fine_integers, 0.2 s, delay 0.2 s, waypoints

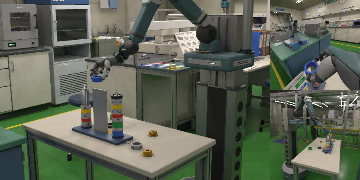R 644 -224 270, 66 26 -70, 39 -92 2, 30, tips 15 14 124, 15 73 125, 7 44 63. Base. Camera 1730 1159 593, -68 -70 -22, -72 70 -1
64359,-22370,26986,-27226,-5596,-11444,2958,1506,1419,12447,1522,7312,12536,654,4444,6319,0,0,0

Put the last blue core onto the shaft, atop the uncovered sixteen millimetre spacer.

68481,-26744,26746,-27364,-4936,-11329,1466,1600,2497,12337,1639,6286,12330,656,4451,6317,-1,0,4
